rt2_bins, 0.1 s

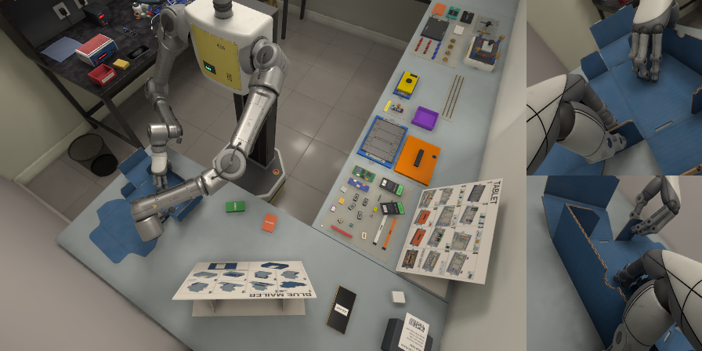R 530 -44 14, 6 3 -100, 85 52 6, 104, tips 8 -14 131, 25 113 135, 7 114 135, -11 113 131. L 693 87 51, -18 1 -98, 5 100 0, 0, tips 17 -42 134, 19 -55 135, 6 -56 135, -12 -56 132. Base. Camera 753 657 1092, -40 -28 -87, -57 82 0

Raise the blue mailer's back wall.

0 128 128 128 128 128 128 19 128 128 128 128 128 128 128 128 128 128 128 128 128 128 128 128 122 129 255 127 127 128 128 128 128 128 128 128 128 128 128 128 128 128
